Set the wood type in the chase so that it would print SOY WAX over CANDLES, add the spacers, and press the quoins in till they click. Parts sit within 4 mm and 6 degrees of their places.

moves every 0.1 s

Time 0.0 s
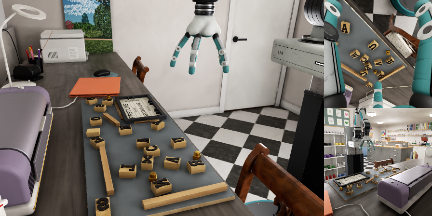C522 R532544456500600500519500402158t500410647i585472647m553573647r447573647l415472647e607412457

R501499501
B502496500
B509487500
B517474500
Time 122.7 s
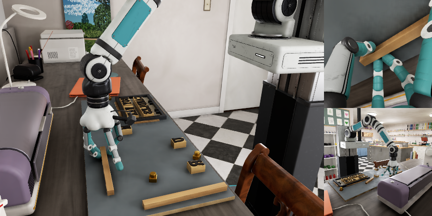C522 R457601415500600500405500470017t500480647i608465633m509512647r492512647l390464632e523468450

Rt500507497i503499498m497496497r503496497l499500499
Rt500511496i499500501m495494496r504494496l503501502
R501497501t500510496i496502503m495494496r504494496l506502505
R501488501t500508496i493502505l506502505
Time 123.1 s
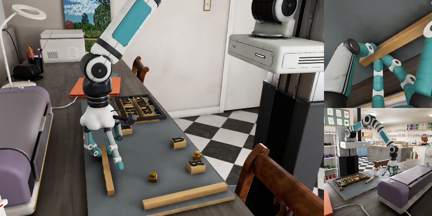C522 R457601415500600500405500470013t500483646i606465635m507511646r493511645l396466637e523467450

R500476501t500508496i494502505m496493496r504493496l504501503
R500464501i494502504l502501502
R501460503i494502504m497493496
R502470511
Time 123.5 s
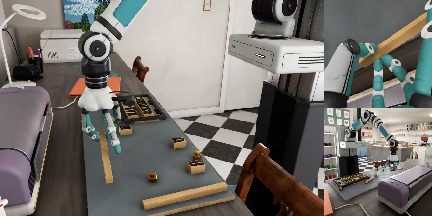C522 R457586416499600499405499470012t500483646i599468640m507511645r493510645l400468640e527458452

R503484522i494502503r503494497l501500500
R504491535i494502503l501500501
R504491547i494502503l502500501
R506491555i494502503l504501502
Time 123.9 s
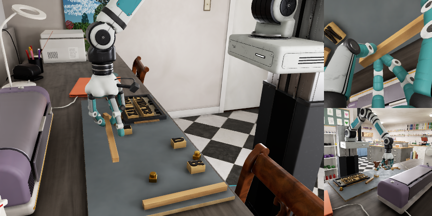C522 R459582432499600499405499470012t500483646i593470643m507511645r493510645l401468640e528450459

R506492559l502501501
R506494561l503501502
R506496561m497494497l504501502
R506497560
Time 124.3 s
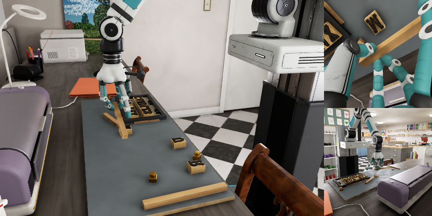C522 R461580458499600499405499470012t500483646i589471645m507511646r493510645l406469643e529443472

R506499560l502501501
R506501561501501500500l502501501
R506502561
R507504561
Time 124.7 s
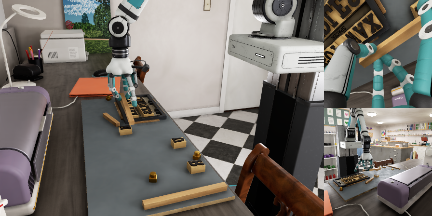C522 R464581484499600499405499470012t500483646i589471645m507511646r493510645l408470644e530440485

R507505560
R507506560
R506506559t500509495l502501500
R505505554
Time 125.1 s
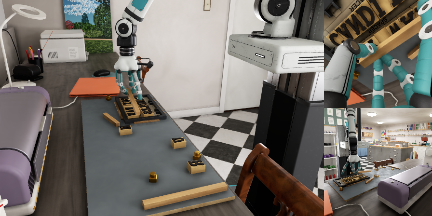C522 R466584510500600499405499470012t500483646i589471645m507511646r493510645l410471645e530442498

R504504546
R504503533
R503502521
R502500510
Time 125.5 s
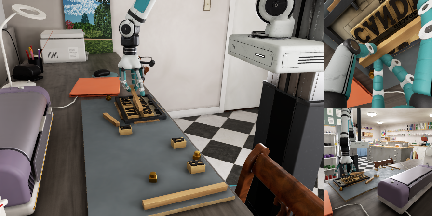C522 R467586523500600500405499470012t500483646i589471645m507511646r493510646l410471644e530443506

R501499503
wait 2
R501499500
hold
R501500499
hold
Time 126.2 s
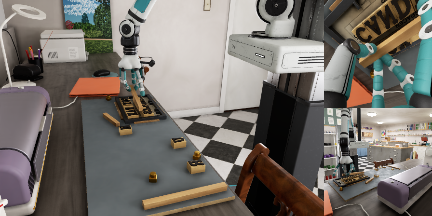C522 R467586523500600500404500470012t500483646i589471645m507511646r493511646l410471644e530444506

hold
hold
R501502500m498493496l501500501
R501505499500499500500
R501506499
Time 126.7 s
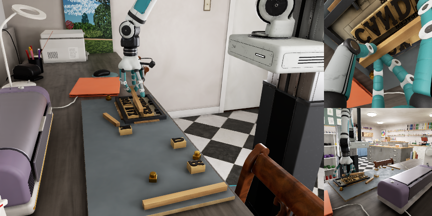C522 R467587523500600500405500470012t500483646i589471645m507510646r493510645l411471645e529444506

R501505500
R502506500
R502508500
R501509500
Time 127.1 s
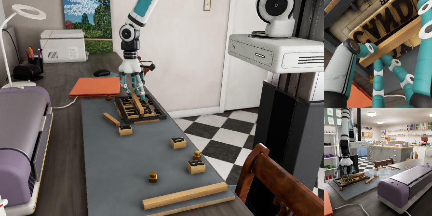C522 R468590522500600500405500469012t500483646i589471645m507510646r493511645l411471645e528446506

R500509500
R501509500
R501507500
R501504499
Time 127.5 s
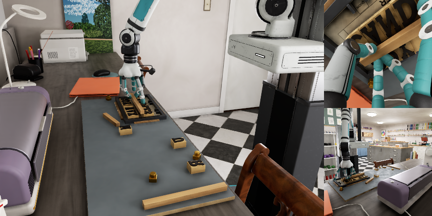C522 R468594522500600500405500469012t500483646i589471645m507510645r493511646l411471645e526449507

R501502499
R502501499
hold
hold
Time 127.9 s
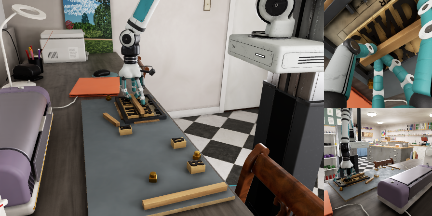C522 R468595522500600500405500470012t500483646i589471645m507511646r493511646l411471645e526449507

R501497499500501500500
R501494499500502500500
R501494500
hold
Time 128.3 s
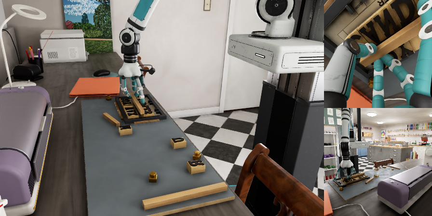C522 R468593522500600500404500471012t500483646i589471645m507510646r493511646l411471645e526448507

R501501500
R501504500
R501504500
R501502500500501500500
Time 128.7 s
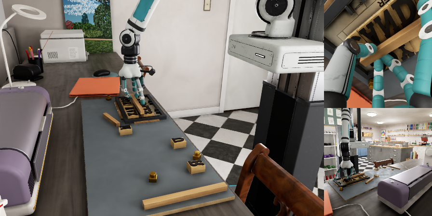C522 R468595522500600500404500471012t500483646i589471645m507510646r493511646l411471645e526449507

R501501500
R501501500500500500500
hold
Rm498494497r502492496
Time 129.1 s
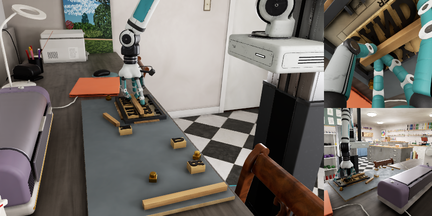C522 R468595522500600500404500472012t500484645i589471645m507511646r494511646l411471645e525449507

hold
hold
Rt500504498m499497499r501496498
Rt500501500m500499500r501500500
Rt500499500m500501500r500501500
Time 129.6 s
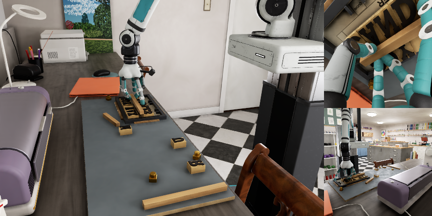C522 R468595522500600500404500472014t500483646i589471645m508511646r493512646l411471645e525449507

Rm501501500r499501500
Rt500499499
Rt500499499m501500499r499501499
Rm501500499
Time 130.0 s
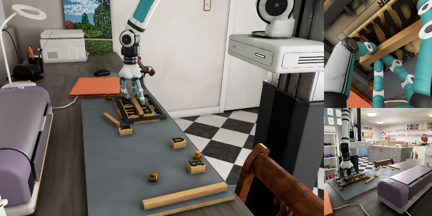C522 R468595522500600500404500472017t500481645i589471645m508512646r492513646l411471645e525450507

Rt500499500
hold
hold
hold
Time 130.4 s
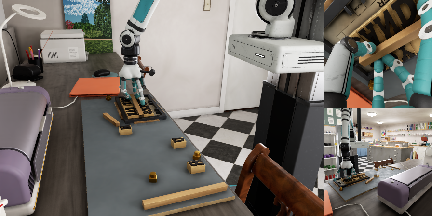C522 R468595522500600500404500472018t500480645i589471645m509513645r492513645l411471645e525450507

R501496500t500499500m501501500r499501500
R501494499500499500500
R503493491500497500500
R505494480500494500500t500499501i510497495m502503501r497503501l490497495
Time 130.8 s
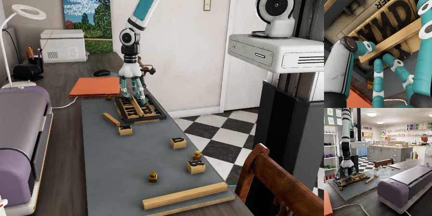C522 R468593519500600500405500469020t500480645i589471645m510514645r491514645l411471645e526448506

R508493466500490500500t500500501i513496492m502503501l484495491
R510493455500487500500i513496492m502503501r497502501l482494488
R512493447500484500500i513496491r498501501
R513493443500483500500i510497493l490497492
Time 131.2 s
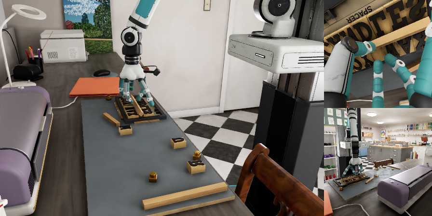C522 R472591499500600500414500450025t500479646i605466635m512517646r488516646l394465634e528443496

R513493442499483500500i509497493
R513495442499483500500l495498496
R513496442499483500500i503499497
R513497442500482500500
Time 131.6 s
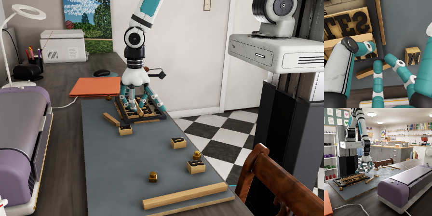C522 R478589474500600500429500429025t500479646i612464630m512517646r488517647l387463629e531440482

R513498442500482500500
R512498442499483500500i501500499
R512499443499483500500
R513500443499483500500
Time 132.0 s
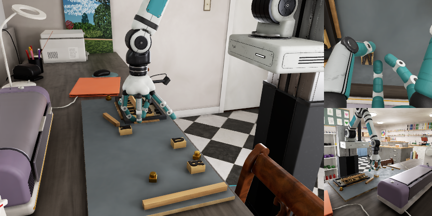C522 R483589448499600501450500413025t500479646i612464629m512517646r488517647l387463629e534439468

R513500443499483499500
R513501443499483499500
R512502443499482500500
R512502443499482500500
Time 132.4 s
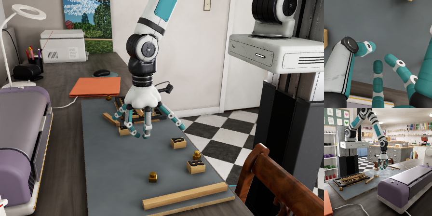C522 R488589423500600501475500403025t500479646i612464629m512517646r488517647l387463629e537442454

R513502443499483500500
R513503443499483500500
R513503443499483500500
R512504442499483500500
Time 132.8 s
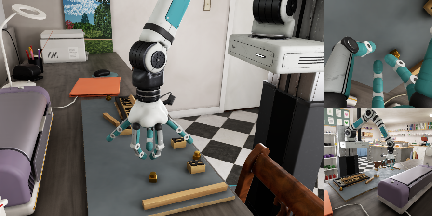C522 R493591397500600500500500400025t500479646i612464629m512517646r488517647l387463629e541448441

R513504443500483500500
R513504444500483500500
R511503449499484500500
R510503457499487500500
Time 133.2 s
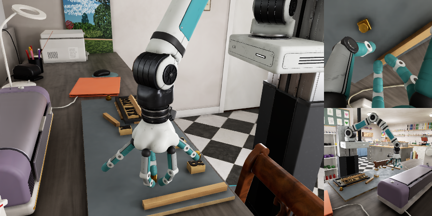C522 R498593373500600501525501403025t500479646i612464629m512517646r488517647l387463629e545457429

R507501469499491500500
R505500480499494500500
R503499491499497500500
hold
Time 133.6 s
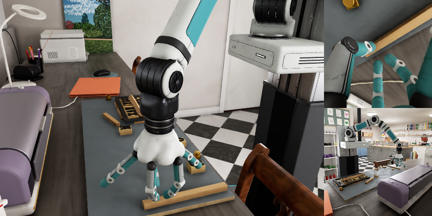C522 R500594366500600501532500405025t500479646i612464629m512517646r488517647l387463629e546462425

R500499501
hold
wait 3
R500498502
hold
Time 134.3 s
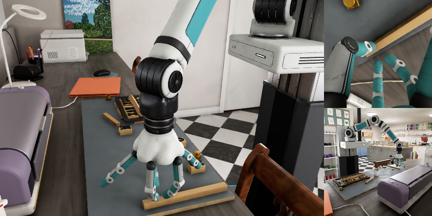C522 R499594366500600500532500405025t500479646i612464629m512517646r488517647l387463629e546462425

hold
hold
R501509501500499500500
R501518501
R500517500
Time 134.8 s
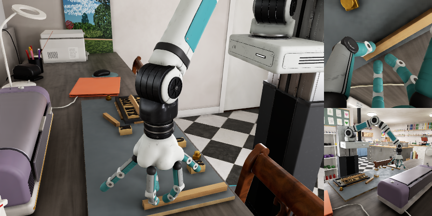C522 R499598366500600500533500406025t500479646i613464629m512517646r488517647l387463629e545465424

R500509500t500501500m499499500r501498500
R501504501t500504500m497496500r503496500
R501501502t500504500
Rt500504500m497496500r503496500
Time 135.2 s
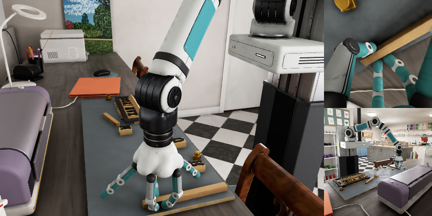C522 R499601366500600500533500406019t500482646i613464629m510514647r490514647l387463629e545467423

R500499501t500505500m497496500r503496500
Rt500501499m499499499r501498499
R501499501t500504497i498500502m498496497r503496497l501501501
R501497501t500508495i494502505m497494495r504493495l505502504
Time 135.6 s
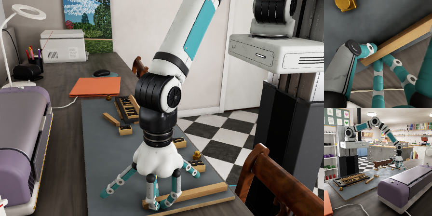C522 R499601366500600500533500406016t500483647i612464629m508513646r491512647l387463629e545467423

R501488501t500510495m496493496l507502506
R501477501i494502505m497494497l506502505
R501465501i494502505l506502505
R501459503500501500500i494502505l506502505
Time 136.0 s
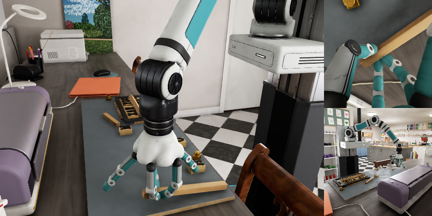C522 R499593366500600500533500406013t500484646i606466635m507512646r493512646l394466635e546461425

R500470511500503500500i494502504r502493496l506502504
R498486522500506500500i494502504l506502504
R496493536500510500500i493502504m499493497l505502503
R495492547500513500500t500509495i493502504l506502504
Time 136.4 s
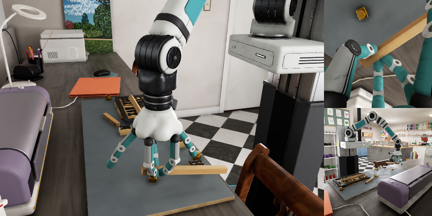C522 R498584374500600500524500403013t500484646i598468640m507512646r492512646l401468640e547451431

R495492556500515499500
R494492560501516499500i494502503r501493497l505502503
R494493561501517500500
R494495561500517500500
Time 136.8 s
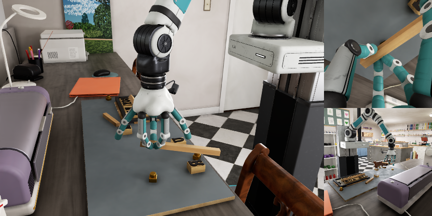C522 R495581399500600500500500400013t500484646i591470644m508512646r492512646l407470644e546441443

R494496562500517500500
R494496562501517500500
R494497561501517500500i499500501m499493497r500493497l501500500
R494498561501517500500
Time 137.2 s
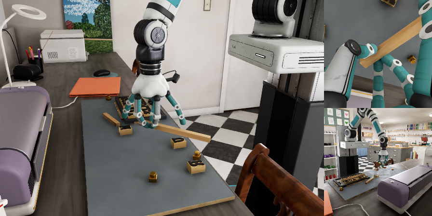C522 R493580426500600499475499403013t500484646i590471645m508512646r492512646l408470644e544435457

R494499562501517500500
R494500562501517500500m500493497l502501501
R494500561500518500500
R494501561500517500500
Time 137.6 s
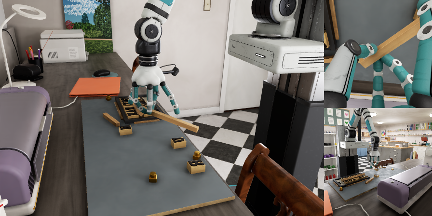C522 R490580452500600499450500413013t500484646i590471645m508512646r492511646l410471645e542432470

R494502561501517500500
R494502561501517500500
R494502561501517500500
R494503562501517500500
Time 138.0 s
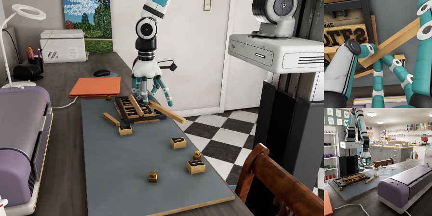C522 R487582478500600500430500429013t500484646i590471645m508512646r492511646l410471645e539431483

R494504562501517500500
R493504561500517500500t500510494i500500499m501492497r499493498l501500500
R493504561500517500500
R494504560501517500500
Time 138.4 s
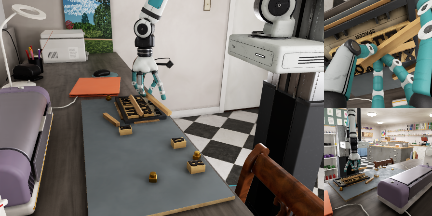C522 R484584505500600499414500449013t500484646i589471645m508511646r492511646l411472645e537434497

R495504554501515500500
R496503547501513500500
R497502534501510500500
R498501522501506501500
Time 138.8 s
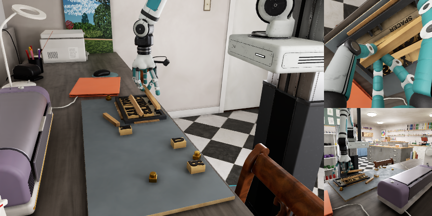C522 R482585525501600499406500467013t500484646i589471645m508511646r492511646l411471645e536438508

R499500510501503501500
hold
hold
hold
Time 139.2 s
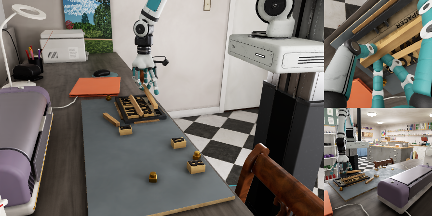C522 R482586528500600500405500470013t500484646i589471644m508511646r492511646l411471645e535438509

hold
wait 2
R502499499i499500501m501493497r498493497
hold
hold
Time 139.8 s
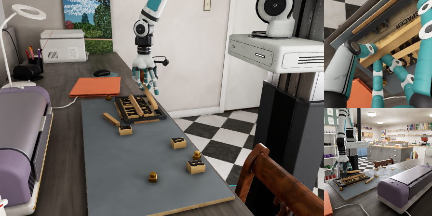C522 R482586527500600500405500470013t500484646i589471645m508511646r492511646l411471645e536438509

hold
R501502499
R502505498
R502505499
